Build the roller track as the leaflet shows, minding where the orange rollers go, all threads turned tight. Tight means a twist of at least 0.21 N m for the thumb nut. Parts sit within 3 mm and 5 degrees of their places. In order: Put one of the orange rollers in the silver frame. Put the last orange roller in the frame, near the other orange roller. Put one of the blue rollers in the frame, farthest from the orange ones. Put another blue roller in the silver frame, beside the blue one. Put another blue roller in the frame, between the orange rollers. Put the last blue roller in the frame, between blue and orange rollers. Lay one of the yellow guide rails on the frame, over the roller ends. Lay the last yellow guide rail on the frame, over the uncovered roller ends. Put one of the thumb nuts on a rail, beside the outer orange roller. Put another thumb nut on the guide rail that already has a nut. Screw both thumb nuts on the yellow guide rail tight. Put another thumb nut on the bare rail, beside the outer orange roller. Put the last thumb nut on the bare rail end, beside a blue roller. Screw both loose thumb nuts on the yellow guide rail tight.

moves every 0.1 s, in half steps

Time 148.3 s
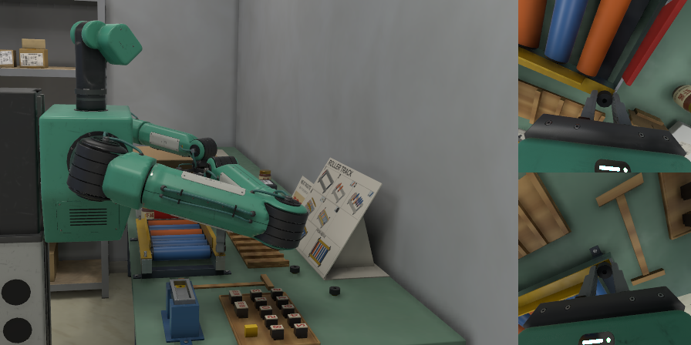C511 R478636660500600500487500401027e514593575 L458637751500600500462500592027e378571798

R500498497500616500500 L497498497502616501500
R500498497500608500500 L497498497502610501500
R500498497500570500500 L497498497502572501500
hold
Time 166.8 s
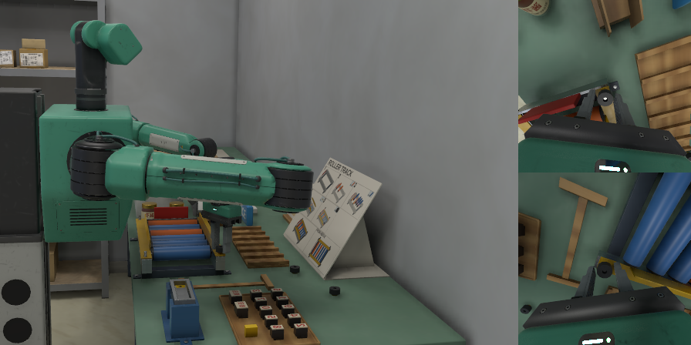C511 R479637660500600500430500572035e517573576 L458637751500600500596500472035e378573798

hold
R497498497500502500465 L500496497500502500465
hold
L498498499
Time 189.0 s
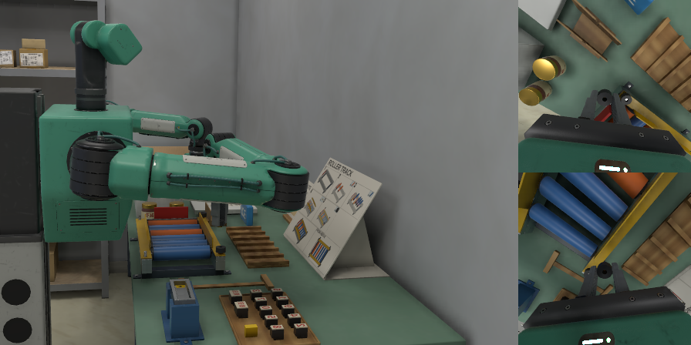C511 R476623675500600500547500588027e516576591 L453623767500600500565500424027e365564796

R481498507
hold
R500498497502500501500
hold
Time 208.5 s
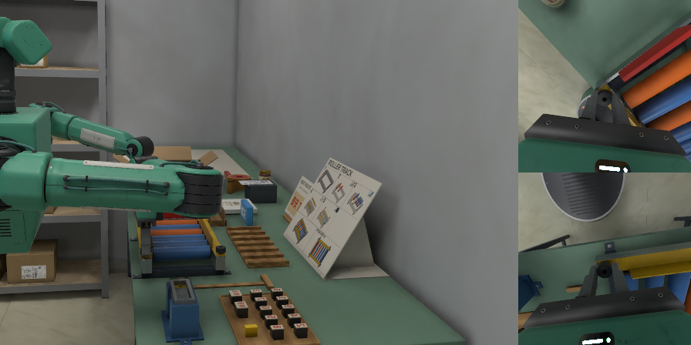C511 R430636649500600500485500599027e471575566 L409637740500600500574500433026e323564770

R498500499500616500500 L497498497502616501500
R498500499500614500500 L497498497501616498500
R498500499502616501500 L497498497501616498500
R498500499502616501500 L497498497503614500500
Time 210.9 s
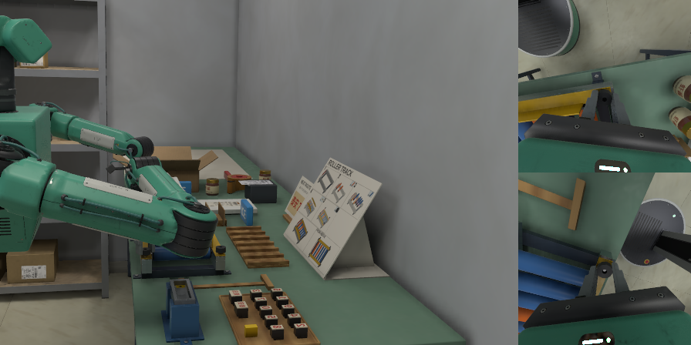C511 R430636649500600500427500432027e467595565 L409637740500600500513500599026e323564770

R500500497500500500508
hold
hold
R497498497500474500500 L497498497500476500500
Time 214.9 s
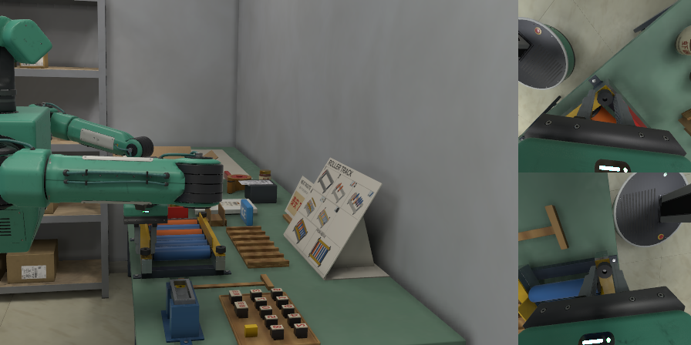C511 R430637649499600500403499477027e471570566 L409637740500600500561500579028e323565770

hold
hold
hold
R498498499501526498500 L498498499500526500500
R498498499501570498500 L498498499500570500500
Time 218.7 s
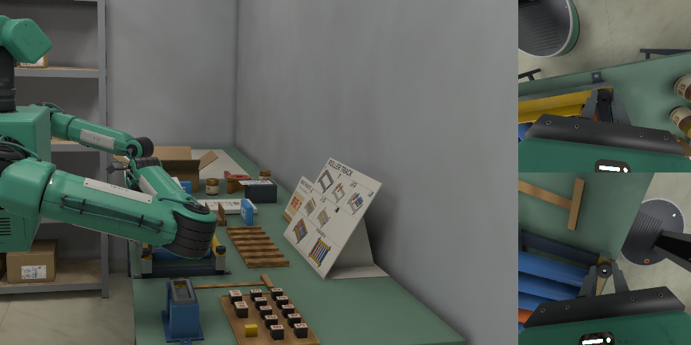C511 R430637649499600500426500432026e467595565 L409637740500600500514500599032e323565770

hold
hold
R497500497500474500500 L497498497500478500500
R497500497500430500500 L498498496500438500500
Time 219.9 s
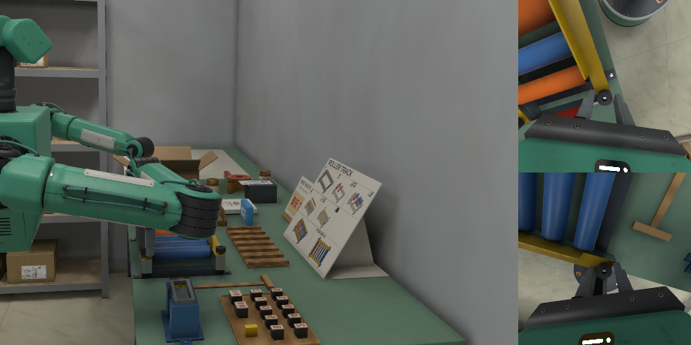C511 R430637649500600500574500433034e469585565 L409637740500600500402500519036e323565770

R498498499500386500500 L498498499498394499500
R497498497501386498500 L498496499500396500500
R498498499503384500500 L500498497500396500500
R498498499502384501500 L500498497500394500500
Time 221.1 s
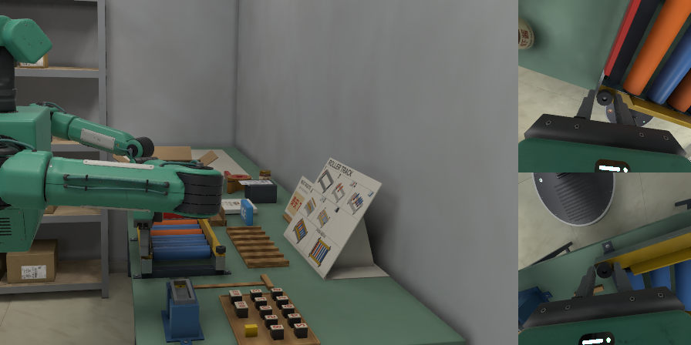C511 R430637649499600500483500599034e471574566 L409637740500600500548500413036e323564770

R500498497500386500500 L497498497500396500500
R497498497500386500500 L497498497500396500500
R497500497500408500500 L500498497500416500500
R498500499501452498500 L498498499501456498500
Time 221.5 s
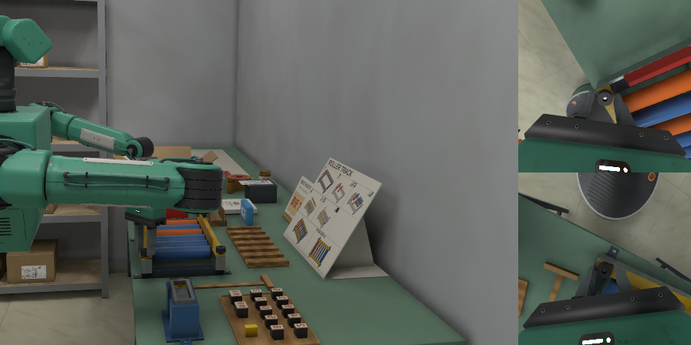C511 R430637649499600500419499559034e471572566 L409637740500600500593500464036e323564770

hold
L497498497500500500500
R498498496500500500465 L500498497500502500465
hold
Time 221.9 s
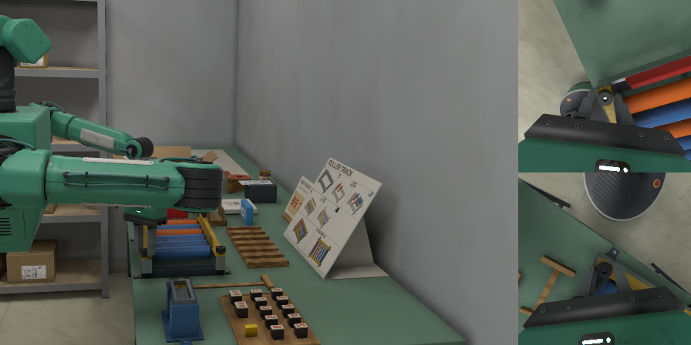C511 R430637649500600500416499554026e471572566 L409637740500600500595500469028e323564770

L500496497500500500500
hold
R498498499500524500500 L497496497500522500500
R498498499500566500500 L497496497500560500500
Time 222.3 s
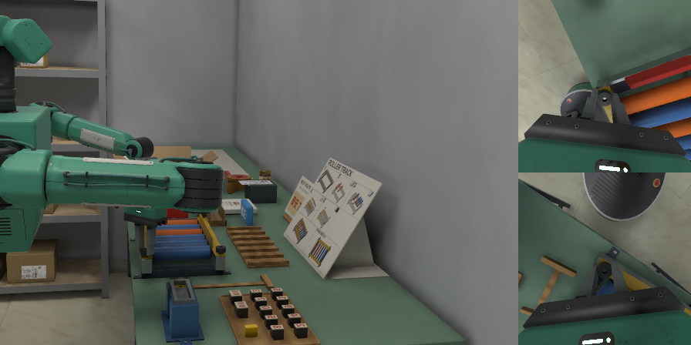C511 R430637649500600500419500558025e471572566 L409637740500600500593500464026e323564770

R498498499499598502500 L497496497502588501500
R498498499499610502500 L497496497502600501500e503510503
R498498499500610500500 L497496497502602501500
R498498499500610500500 L497496497500600500500
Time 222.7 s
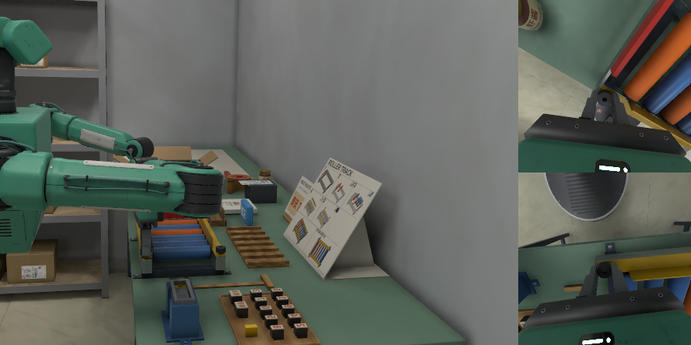C511 R430637649500600500479500598025e471575566 L409637740500600500551500414026e323564770

R498498499500610500500 L497496497501600498500
R498498499500610500500 L497496497503600500500
R498498499500610500500 L497496497503600500500
R498498499500610500500 L497496497502600501500
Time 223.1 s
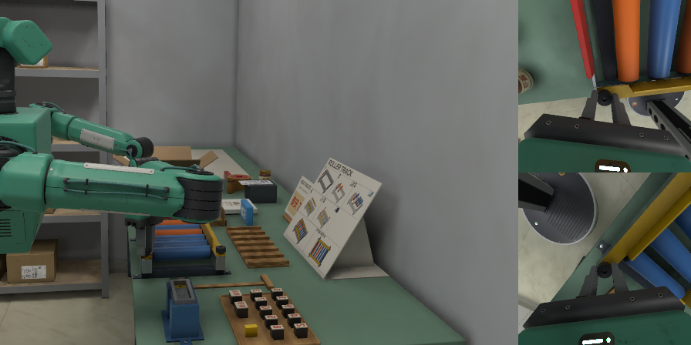C511 R430637649500600500555500584025e470578565 L409637740500600500482500402026e323564770

R498498499500610500500 L497498497502600501500
R498498499500610500500 L497496497502602501500
R498498499500610500500 L497496497503602500500
R498498499500610500500 L498496499503602500500
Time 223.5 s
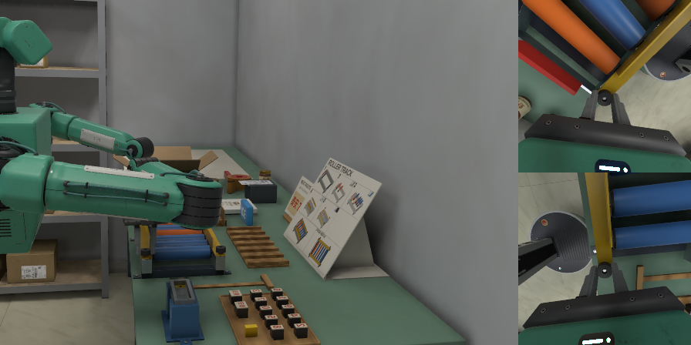C511 R430637649500600500595500530025e470581565 L409637740500600499428500431025e323564770

R498498499500612500500 L498496499503600500500
R498498499499610502500 L498498499501600498500
R498498499500610503500 L498496499501600498500
R498498499502610501500 L498496499503600500500
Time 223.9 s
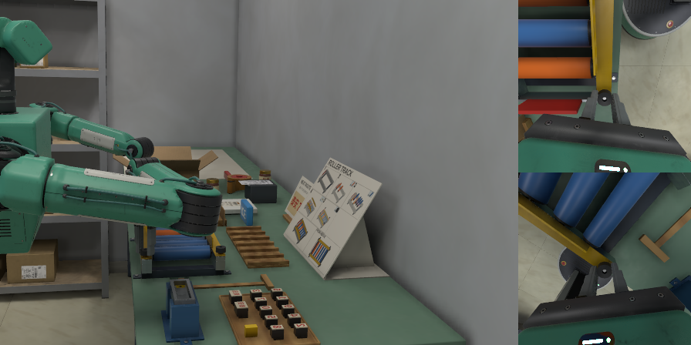C511 R430637649500600500583500445025e470584565 L409637740500600499400500505025e323564770

R500498497500610500500 L498496499503600500500
R500498497500610500500 L498496499501602498500
R500498497500610500500 L498496499501602498500
R500498497500610500500 L498496499501600498500
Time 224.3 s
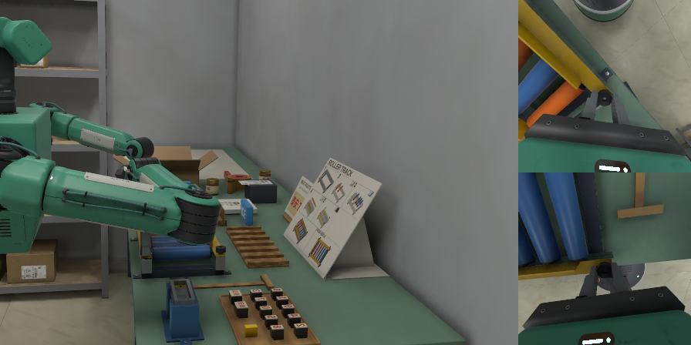C511 R430637649500600500530500404025e469589565 L409637740500600500422500563025e323564770

R500498497502612501500 L498498499501600498500
R500498497502612501500 L498498499501600498500
R500498497500588500500 L498498499502580501500
R500498497500546500500 L498498499502542501500
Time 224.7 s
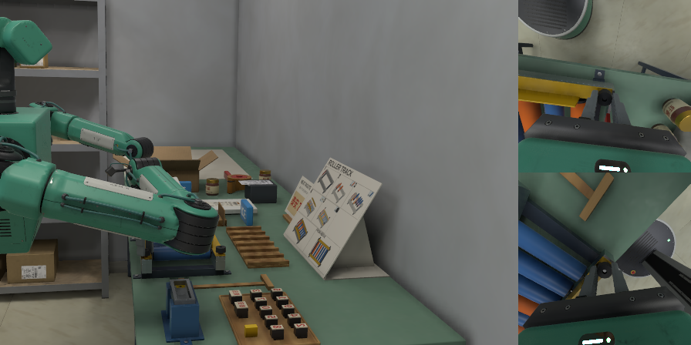C511 R430637649500600500450500414025e468593565 L409637740500600500486500599026e323564770

L497498497500516500500
hold
hold
hold
L497498497500502500510
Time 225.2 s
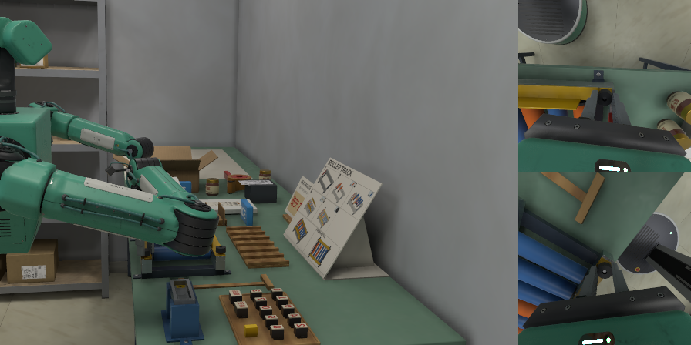C511 R430637649500600500445500417025e468594565 L410637740500600500492500600026e323564770

hold
hold
hold
L498496499500482500500
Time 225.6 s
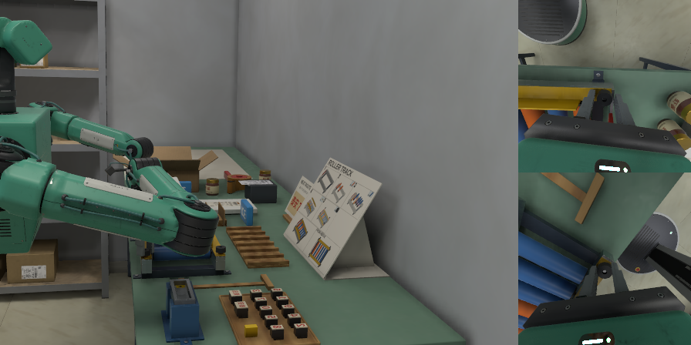C511 R430637649500600500445500417025e468594565 L409637740500600499493501600036e323564770

L498496499500450500500
L498498499500424500500
L500498497500416500500
L500498497500416500500
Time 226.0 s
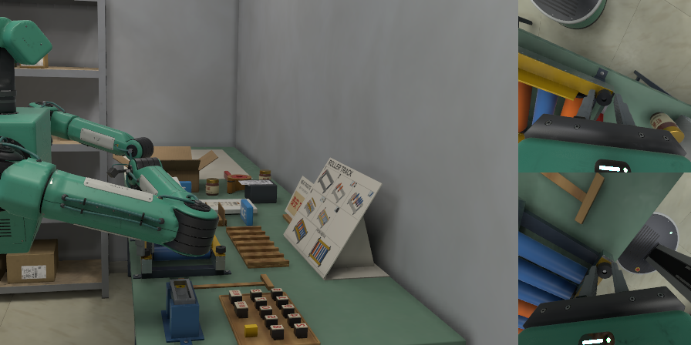C511 R430637649500600500444500417025e468594565 L409637740500600500449500586036e323564770

L497498497500416500500
L497498497500434500500
L498498499500466500500
hold
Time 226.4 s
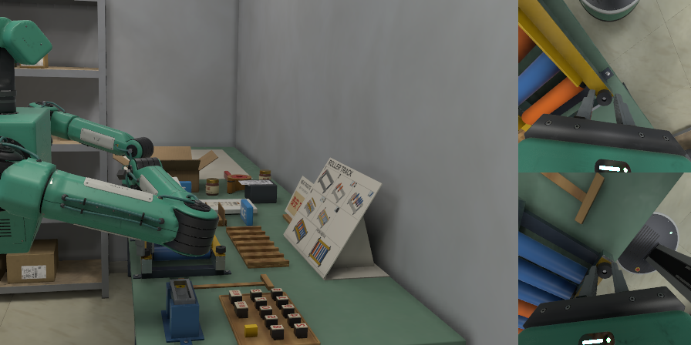C511 R430637649500600500444500417025e468594565 L409637740500600500417500556036e323564770

hold
L498496496500500500464
hold
hold
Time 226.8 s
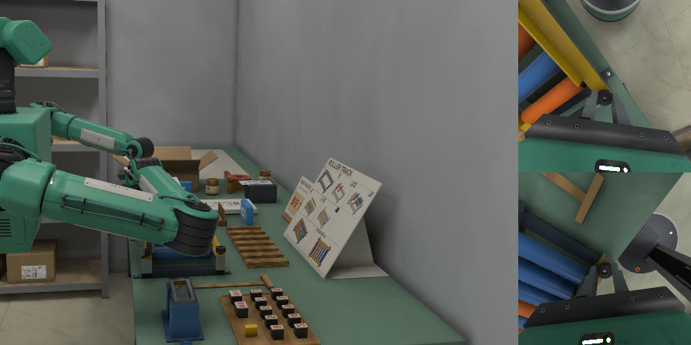C511 R430637649500600500444500417025e468594565 L409637740500600500417500555026e323564770

hold
L498498499500520500500
L498498499500554500500
L497498497501564498500
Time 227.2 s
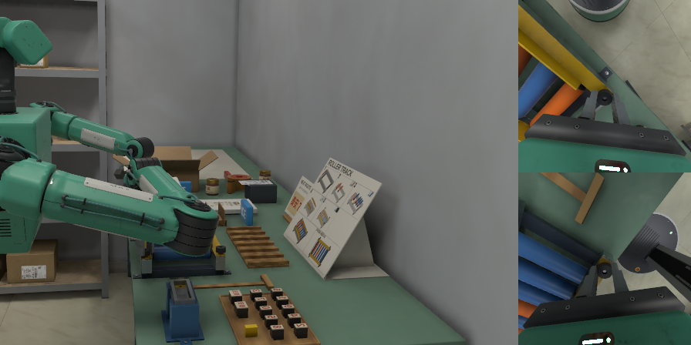C511 R430637649500600500444500417025e468594565 L410637740500600500426500567027e323564770

L497498497501540498500
hold
hold
L498498499500538500500
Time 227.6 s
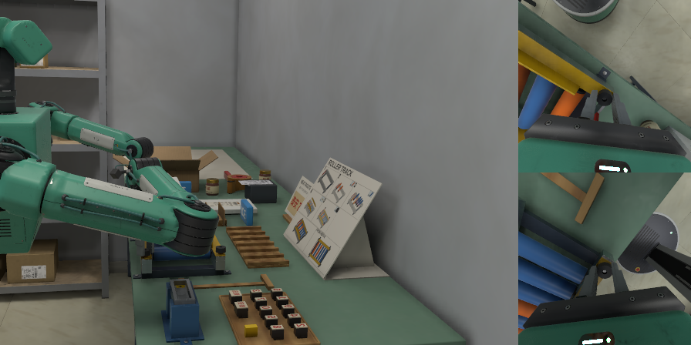C511 R430637649500600500444500417025e468594565 L409637740500600500440500580027e323563770

L498498499502570501500
L498498499502556501500
L497498497500522500500
hold
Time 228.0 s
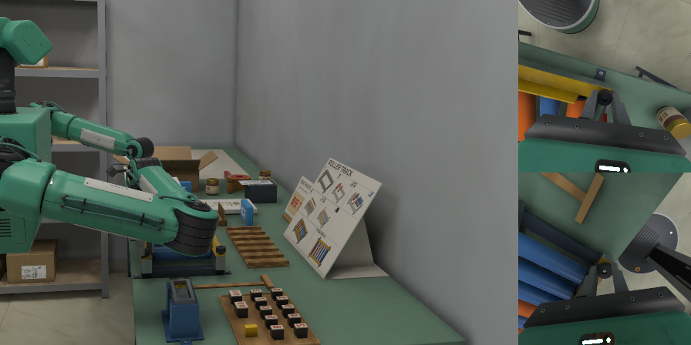C511 R430637649500600500444500417025e468594565 L409637740500600500468500595027e323564770

hold
L497498497500538500500
L497498497500568500500
L498498499500554500500
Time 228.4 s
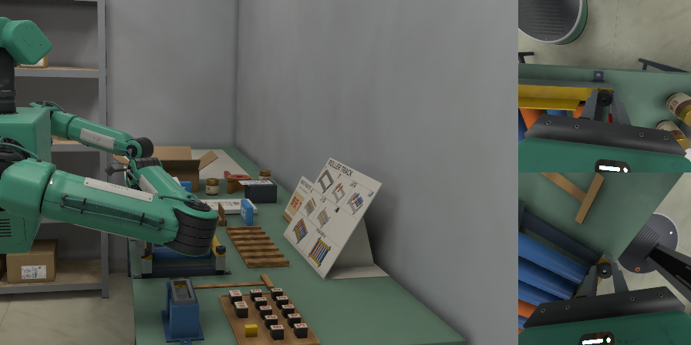C511 R430637649500600500444500417025e468594565 L409637740500600500490500600027e323563770

hold
hold
hold
R498498499500500500513 L498498499501502498512
hold
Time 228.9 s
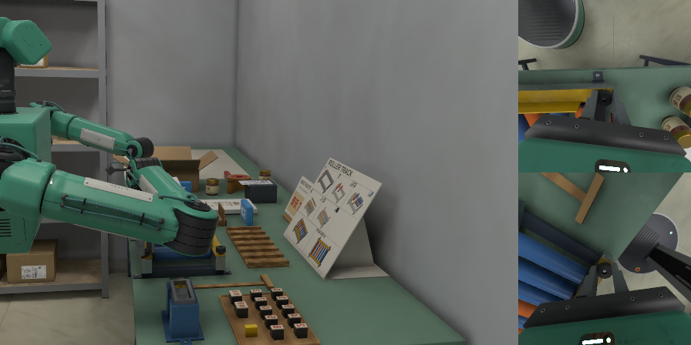C511 R430637649500600500444500417025e468594565 L409637740500600499499501600026e323563770

hold
hold
hold
hold
R498486496 L500484497
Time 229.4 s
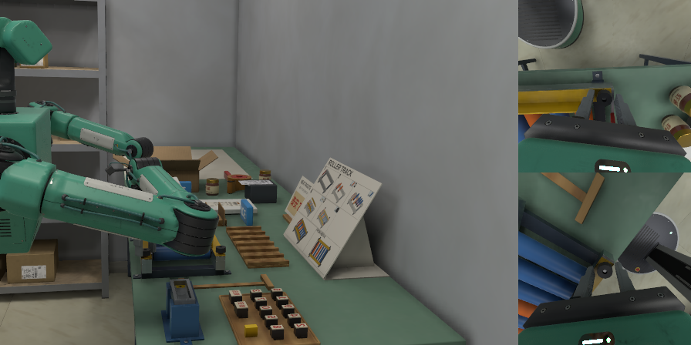C511 R430637649500600500444500417038e468594565 L409637740500600500500500600039e323563770

R498470496 L500466497
R497444497e508460509 L498436499
R497422495500500500522e516424503 L500412500500500500522
R497406479e519396487 L511398512
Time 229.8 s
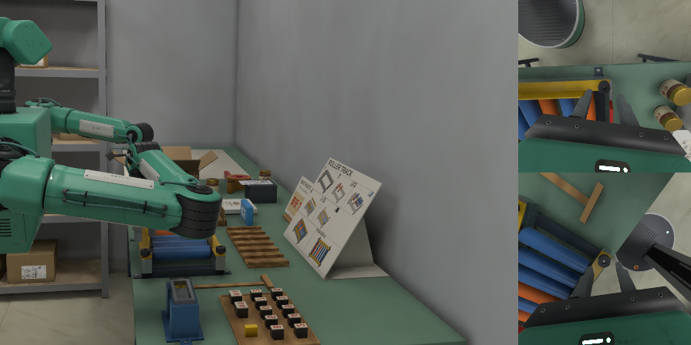C511 R430624649500600500444500417052e469585566 L410623740501600500500500600057e321561770

R497404458e515394471 L523398525
R494418434 L535408539
R493436414 L541426544
R494450410e502430416 L535450536
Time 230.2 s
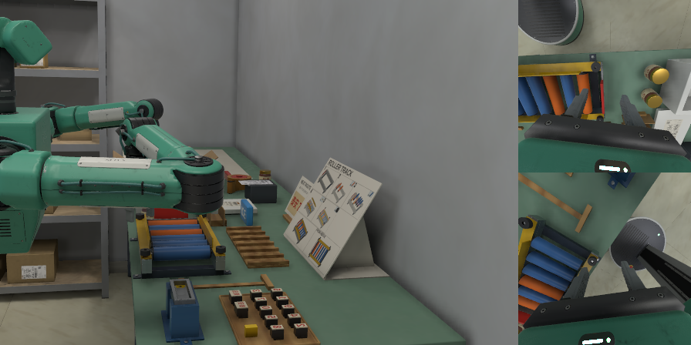C511 R429609635500600500444500417060e472569555 L417606749500600500500500600061e327566771

R493458417e499438419 L523468523
R492468437e497468439 L506484511
R493482459e499496462 L500494503
R499492480
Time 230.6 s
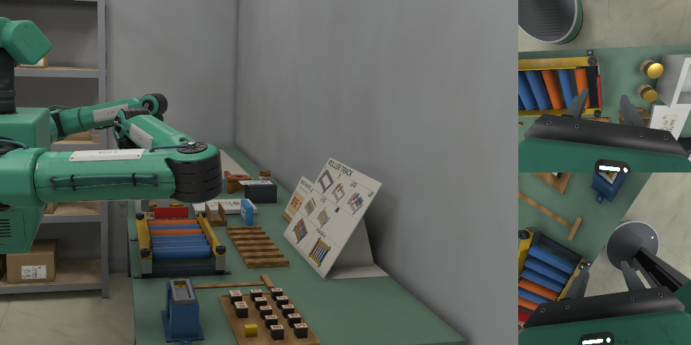C511 R428603623500600500444500417060e472560543 L419603751500600500500500600061e331569772

hold
hold
hold
hold
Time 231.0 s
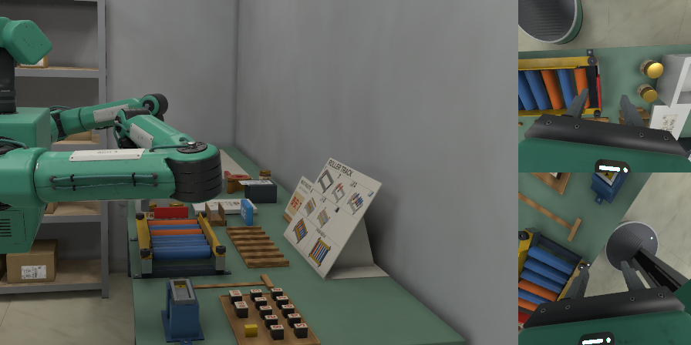C511 R428603623499600500444500417060e471560542 L420604751500600500500500600061e331569772

hold
hold
hold
hold
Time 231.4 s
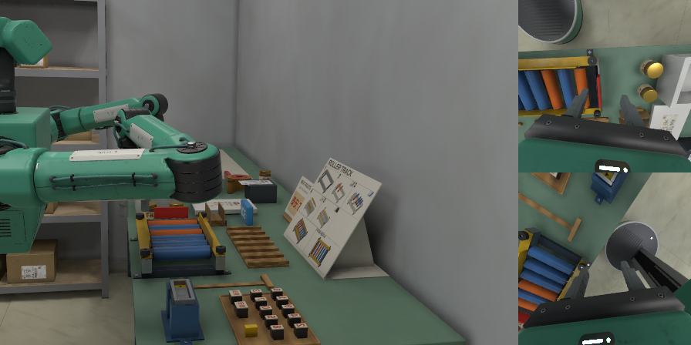C511 R428603623499600500444500417060e471560542 L420604751500600500500500600061e331569772

hold
hold
hold
hold
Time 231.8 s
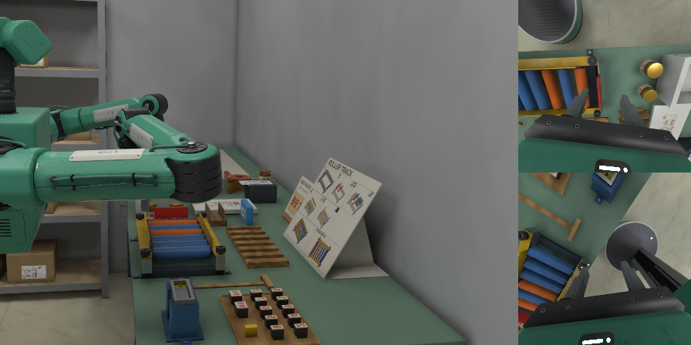C511 R428603623499600500444500417060e471560542 L420604751500600500500500600061e331569772

done
